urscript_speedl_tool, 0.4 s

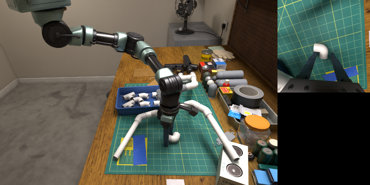R 86 545 507, 0 100 1, -41 1 -91, 48. Camera 563, -3 54 84, 100 5 0

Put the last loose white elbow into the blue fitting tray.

speedl(in_tool([0.000, 0.000, 0.000, 0.00, 0.00, 0.00]), a=5)
rq_move(251)
